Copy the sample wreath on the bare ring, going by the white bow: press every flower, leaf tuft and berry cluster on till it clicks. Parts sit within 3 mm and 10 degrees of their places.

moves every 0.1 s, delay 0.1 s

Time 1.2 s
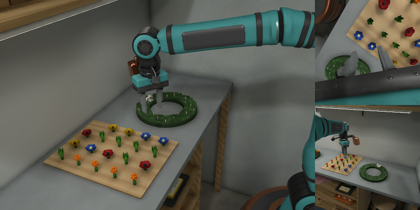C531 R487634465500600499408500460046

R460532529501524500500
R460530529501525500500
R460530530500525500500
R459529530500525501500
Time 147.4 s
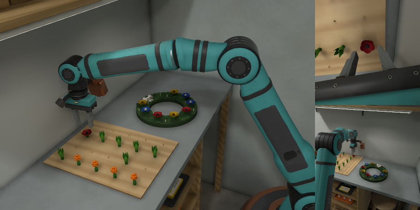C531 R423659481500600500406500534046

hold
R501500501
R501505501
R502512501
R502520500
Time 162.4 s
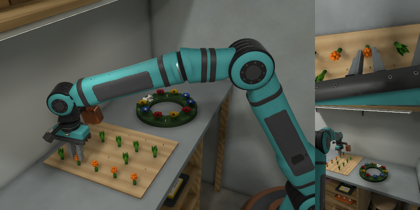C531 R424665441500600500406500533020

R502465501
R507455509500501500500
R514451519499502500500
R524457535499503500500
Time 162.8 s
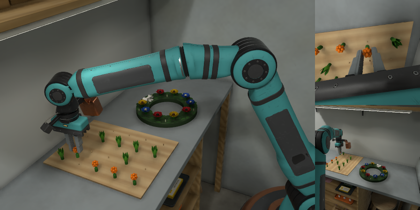C531 R425655442500600500406500534020

R533468548500504500500
R539481557500505500500
R543489562500505500500
R544494563500505500500
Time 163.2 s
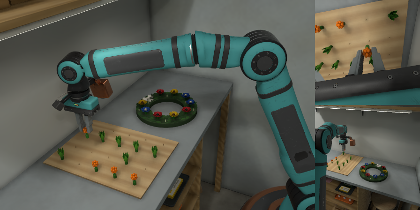C531 R433646456500600499407500538020

R544497564501504500500
R544498564501504500500
R544498564501504500500
R544499564501504500500
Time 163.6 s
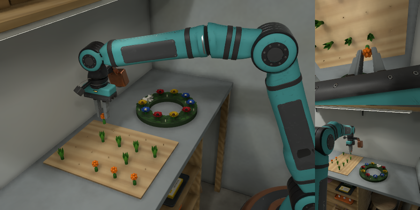C531 R445645477500600499409500542020

R545498564501505500500
R545499565501505500500
R545499565500505500500
R544499565500504499500
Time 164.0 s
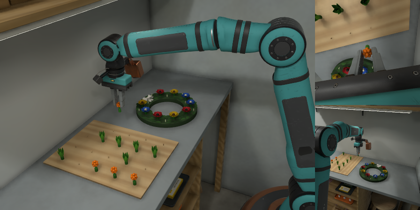C531 R458645497499600500411500546020

R544500565500504499500
R544502564501504499500
R544504564501505500500
R542507561501504500500
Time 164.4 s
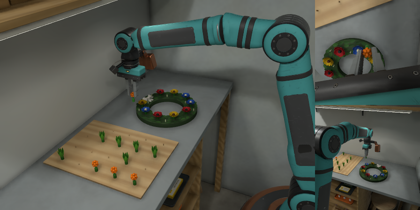C531 R470646518500600499413500550020

R539509556501504500500
R531509545501503500500
R523508533
R514504520
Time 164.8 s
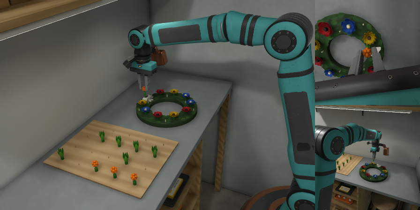C531 R480649535500600499415500553020

R508502510
R504500504500501500500
hold
hold
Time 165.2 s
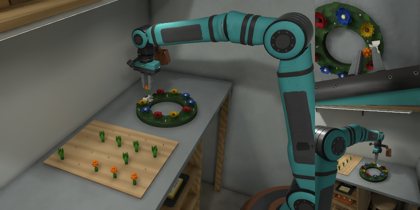C531 R482650539500600500416500554020

R500499499500500500500
hold
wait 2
R500499498
hold
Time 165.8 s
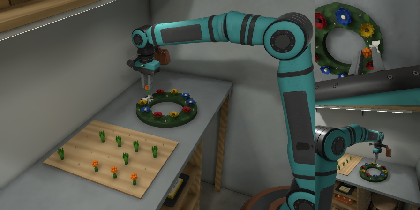C531 R482650539500600500416500554020

hold
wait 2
R500505500
R500511500
R500519500
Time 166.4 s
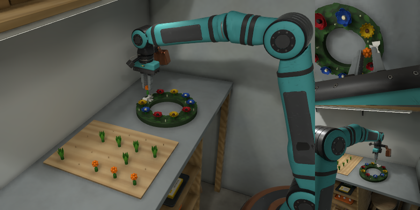C531 R482651538500600500416500554020

R500523500
R501521500
R501517500
R501515500
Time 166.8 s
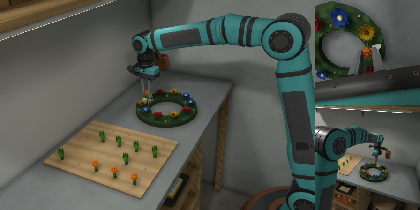C531 R482657538500600500416500554020

R501515500
R500516500
R501516499
R501511499
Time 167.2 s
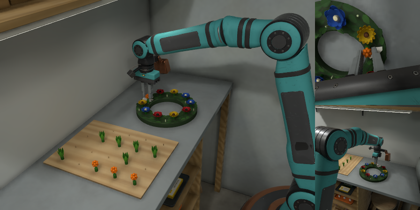C531 R482662539500600500416500554020

R501509499
R500505499
R501501499
R501500499
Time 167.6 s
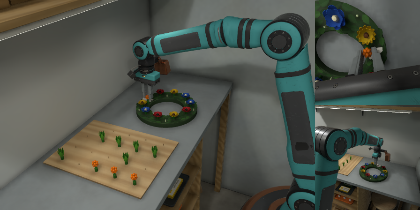C531 R482662539499600500416500554020

hold
R501499499
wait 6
R501499499500500500500
hold
hold
hold
R501499499500500500512
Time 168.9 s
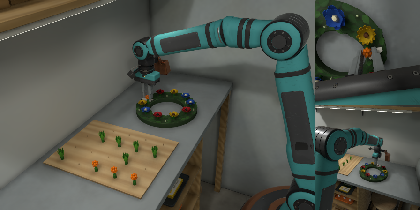C531 R482662539499600500416499554020

hold
hold
R500498500
R500497500
R500491500
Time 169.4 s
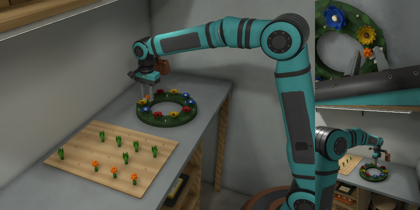C531 R482662539500600500416500554032

R499484497
R493475487
R484472475500499500500
R473476461500497500500
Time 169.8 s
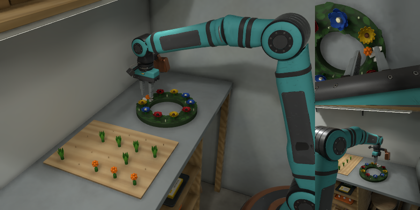C531 R481658537500600500416500554032

R464483450500495500500
R459490442500494500500
R457495439499493500505
R457497437499493500500
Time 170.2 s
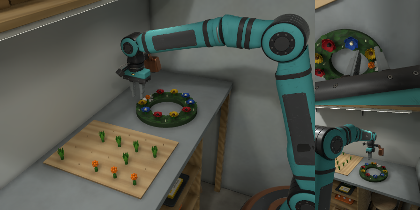C531 R471652522500600501414500550032

R457499437499493500500
R457500437500493500500
R456501437500493501500
R456502438500493501500
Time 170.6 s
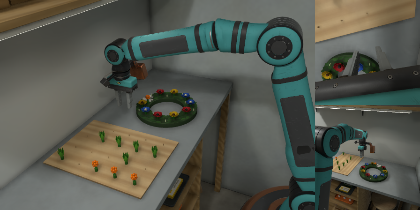C531 R458653502500600500410500544037

R457506439499493501500
R460510442499493500500
R464513448499494500500
R472512459499495500500
